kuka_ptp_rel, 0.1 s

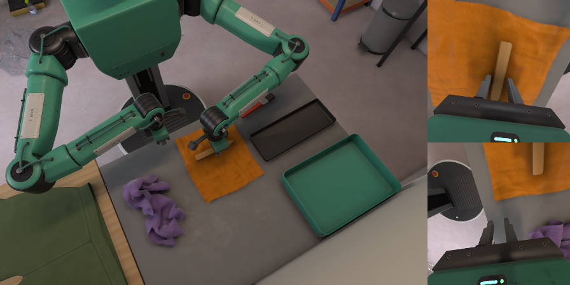R joints 80 31 -87 128 82 -94 9, 399 -72 825, 0 0 -100, 100 -5 0, 24. L joints 77 32 -87 110 78 -90 -14, 512 89 783, 0 0 -100, -100 4 0, 36. Torso joints 515. Base. Camera 899 -113 1767, -38 19 -91, 49 87 -2

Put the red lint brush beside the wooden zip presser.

L: PTP_REL {A1 0.63, A2 1.73, A3 0.78, A4 1.47, A5 1.12, A6 -0.75, A7 -0.08}
L: GRIP(37.5)
